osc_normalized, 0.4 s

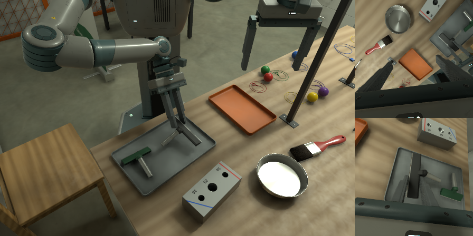R 502 108 57, 57 27 -77, 65 -72 23, 34. L 531 350 321, 0 0 -100, 0 -100 0, 128. Camera 1106 98 721, -69 1 -73, 0 100 1

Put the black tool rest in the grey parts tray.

[0.008, 0.023, -0.134, -0.005, -0.004, -0.014, 0.99, 0.000, 0.000, 0.000, 0.000, 0.000, 0.000, -1.00]
